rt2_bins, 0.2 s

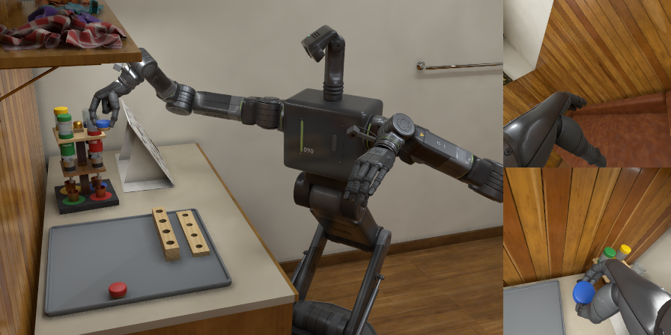R 475 -561 1163, 33 8 -94, 22 -97 0, 38, tips 15 20 124, 24 72 125, 6 72 125, -10 42 56, -22 42 51. L 497 288 1136, 50 0 -87, -87 0 -50, 96, tips 15 12 123, 21 -106 124, 4 -106 125, -13 -107 122, -28 -104 102. Base. Camera 1565 671 1665, -78 -49 -38, -54 84 1

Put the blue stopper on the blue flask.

0 109 96 135 128 128 107 194 128 128 128 128 128 128 128 128 128 128 128 128 128 128 128 128 128 128 128 128 128 0 128 128 128 128 128 128 128 128 128 128 128 128 128 128 128 128 128 128
